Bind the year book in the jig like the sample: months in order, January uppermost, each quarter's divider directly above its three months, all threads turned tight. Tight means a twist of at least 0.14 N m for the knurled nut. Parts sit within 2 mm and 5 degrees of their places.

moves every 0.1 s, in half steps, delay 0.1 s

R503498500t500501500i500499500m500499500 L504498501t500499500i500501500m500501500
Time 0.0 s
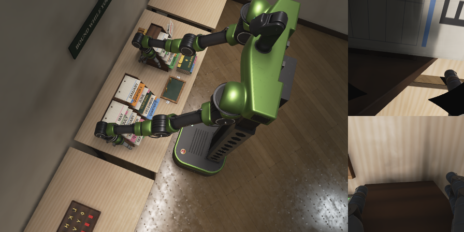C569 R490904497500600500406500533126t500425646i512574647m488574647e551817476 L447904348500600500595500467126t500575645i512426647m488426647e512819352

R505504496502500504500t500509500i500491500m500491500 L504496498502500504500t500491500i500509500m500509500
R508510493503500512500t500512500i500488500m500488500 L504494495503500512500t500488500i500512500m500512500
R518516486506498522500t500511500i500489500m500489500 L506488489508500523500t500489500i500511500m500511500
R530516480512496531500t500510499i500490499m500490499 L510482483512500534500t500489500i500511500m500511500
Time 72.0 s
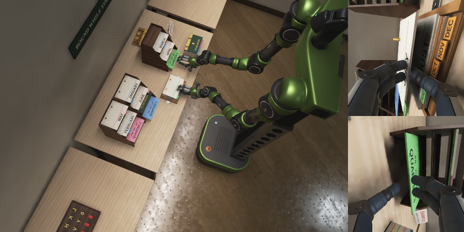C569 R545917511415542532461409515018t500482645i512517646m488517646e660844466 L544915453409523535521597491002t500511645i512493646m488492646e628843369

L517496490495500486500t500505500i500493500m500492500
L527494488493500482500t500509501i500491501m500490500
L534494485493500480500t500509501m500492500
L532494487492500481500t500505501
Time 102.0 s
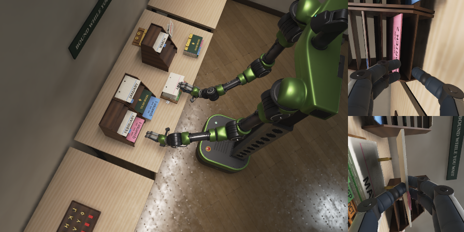C569 R544904454407495536504400498000t500493644i512508646m488508647e666844460 L493905362415542532539591485018t500518645i512483646m488484646e616843355

hold
hold
R504510501
R504522501503502500500
R504530501
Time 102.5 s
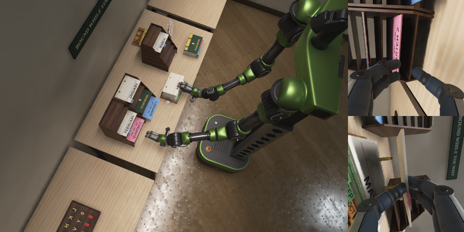C569 R544905454407495536504400498000t500493644i512508646m488508647e666844460 L493905363415542532539591485018t500518645i512483646m488484646e617843355

R504528501
R504526501
R503524500i500482490m500481490
hold
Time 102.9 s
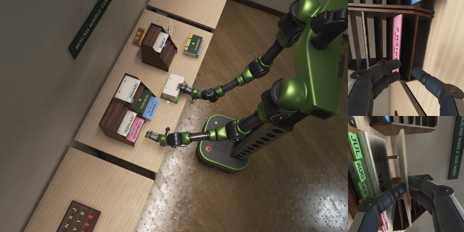C569 R545910454407495537504400497000t500493644i512508646m488508647e662844458 L493905362415542532539591485018t500518645i512483646m488484646e617843355

R503508500
hold
hold
hold
R502498501498500493500 L483502510
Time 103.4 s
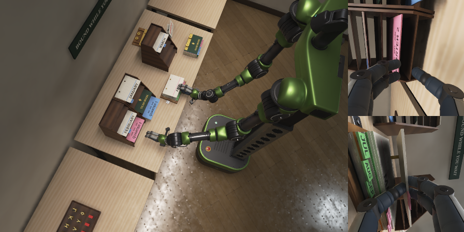C569 R545912454407495537504400497000t500493644i512508646m488507647e661844458 L493905362415542532539591485018t500518645i512483646m488484646e617843355

R500500503494500485500 L462506517
R500500503488502476500 L448510523
R500502503484500468500t500515493i500486493m500485493 L446510522
R499500502484500465500t500505498i500495498m500495498 L462506517
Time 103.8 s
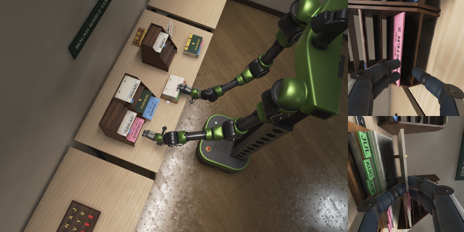C569 R545912454407503537497400500000t500493644i512508646m488507647e662844458 L488906364415542532539591485018t500518645i512483646m488484646e611841355

R500500500484500468500t500499500i500501500m500501500
R501500498488500476500t500498499i500503500m500502500
R504500498492500484500t500501499i500501500m500501500
R514498495495500486500t500500499i500501500m500501500
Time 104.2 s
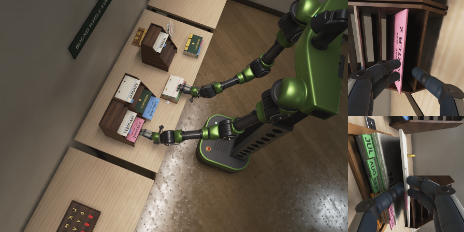C569 R545913454410524536478403509002t500490645i512510646m488509647e665844460 L483907366415542532539591485018t500518645i512483646m488484646e605840356

R523496492495500486500t500494500i500506500m500507500
R537494488493500482500t500491500i500508500m500509499
R545494484490500480500t500491501i500506501m500507500
R545494484492500481500t500496501m500503500
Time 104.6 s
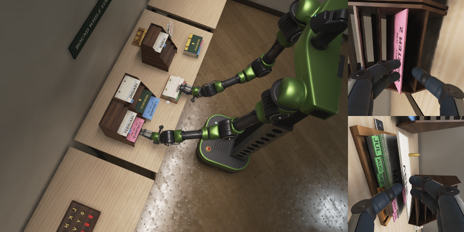C569 R547913453412531535471405511011t500486645i512514646m488514647e667844460 L483907366415542532539591485018t500518645i512483646m488484646e605840356

R537496488492498484500
R523496492
hold
hold
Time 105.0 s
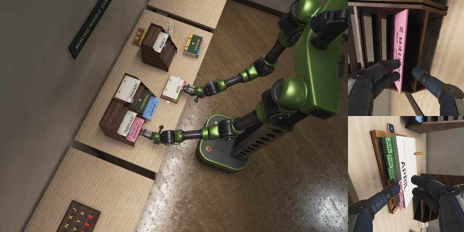C569 R554913450415542533461409516018t500482646i512517647m488517647e671844462 L483907366415542532539591485018t500518645i512483646m488484646e605840356

hold
R497490520 L488498506
R492480541 L473500512t500497500i500503500m500502500
R486464572 L462500517t500496499i500504499m500503499
R481452596 L461500518502500501500t500498500i500503500m500502500
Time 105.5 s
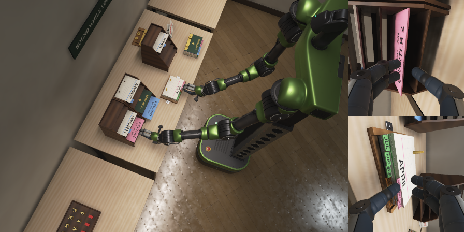C569 R553911453415542533461409516018t500482646i512517647m488517647e672844462 L481907367415542532539591485017t500518645i512483646m488484646e603839356

R476444612 L472496514506500509500t500497501i500504501m500504501
R477440618 L486490509509500522500i500503501m500503501
R476440619 L498488503512500531500t500497500i500505500m500504500
R477438620 L503486500514500535500t500495500i500506500m500505500
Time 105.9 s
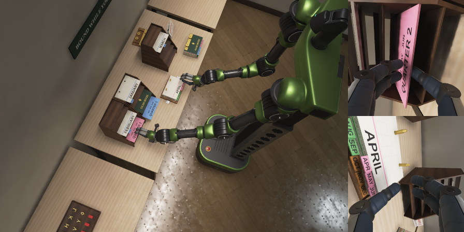C569 R549903470415542532461409516018t500482646i512517647m488517646e674844462 L475907370413537533535593487010t500514645i512487647m488487647e598837356

R476438619 L503488500513500532500t500495500i500506500m500505500
R476440619 L507492498511500528500t500495500i500505500m500505500
R476440619 L522494491508498523500t500497500i500504500m500505500
R475440621501500498500 L546496482507498520500t500492496i500507496m500506497
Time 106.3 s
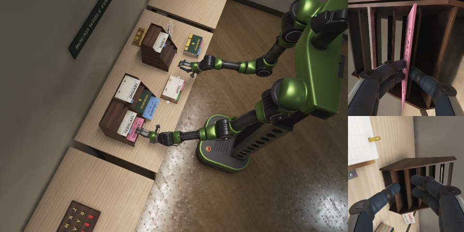C569 R545893489415542532461409516018t500482646i512517647m488517646e670844462 L475905370408518536517598494001t500510646i512492647m488492647e600838355

R476440619 L581494468509500522500t500484491i500513493m500512494
R478442616 L608494459509500522500t500478487i500518490m500516491
R483448597502500501500 L627492457507500518500
R487460575 L633492469i500518491m500516492
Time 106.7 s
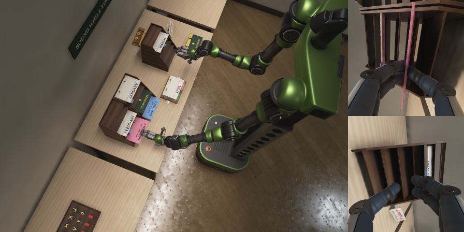C569 R540883509415543532460410515018t500482646i512517647m488517646e661844465 L486904365407505536505600498000t500508644i512494646m488494646e613842355

R494476545 L623492509502500507500
L609494554m500517491
R500496507 L589496594
L574496615
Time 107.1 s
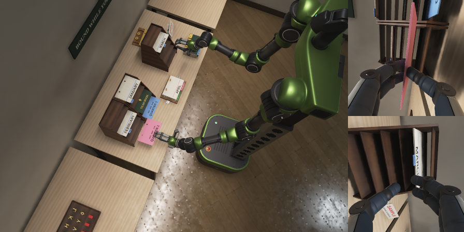C569 R538878519415542532461409515018t500482646i512517647m488517646e657843468 L507903365407500536500600500000t500507644i512494646m488494646e634844357

L564496625
L558496626
L553496622500502503500
L550494617
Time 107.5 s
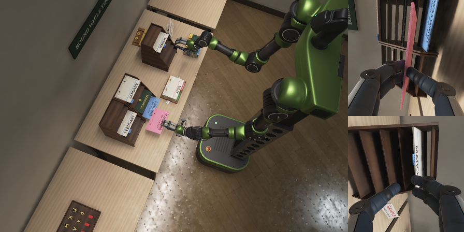C569 R537878520415542532461409515018t500482646i512517647m488517646e656843468 L518903385406500535500600500000t500507644i512494646m488494646e645844356

L548496613
L548496613503500502500
L548496616
L549494622
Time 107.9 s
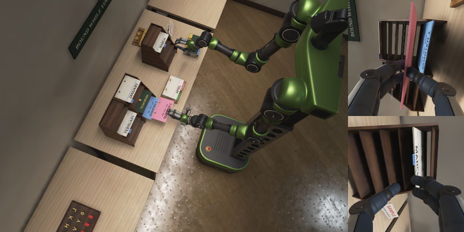C569 R537878519415542532461409515018t500482646i512517647m488517646e656843468 L524903403407499536499600500000t500507644i512494646m488494646e645844352

L551492626502500504500
L553494627
L554496628
L554500628
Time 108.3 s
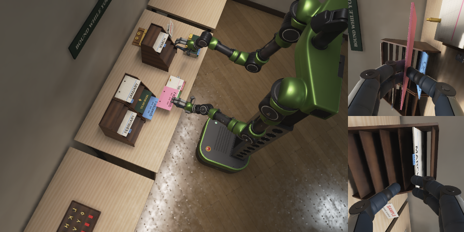C569 R537878519415542532461409515018t500482646i512517647m488517646e656843468 L533902426407498535498600501000t500507644i512494646m488494646e639844353

L553504620
L546508599500502500500t500481490i500519490
L535508571
L521506538
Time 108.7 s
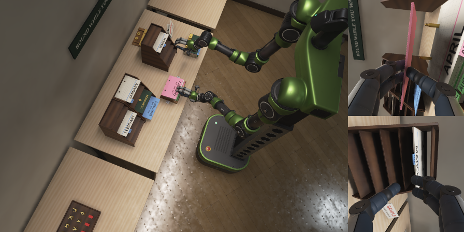C569 R537878520415542532461409515018t500482646i512517647m488517646e656843468 L541903447407497535497600501000t500507644i512494646m488494646e632844362

L509502514
hold
hold
hold
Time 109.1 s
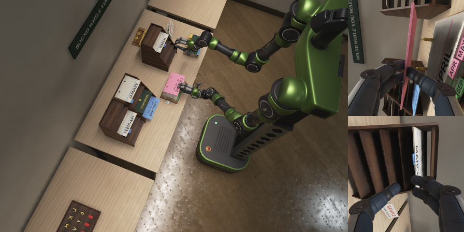C569 R537878520415542532461409515018t500482646i512517647m488517646e656843468 L544904452407497536497600501000t500507644i512494646m488494646e630844365

hold
R501498498
R502498497 L500500497
hold
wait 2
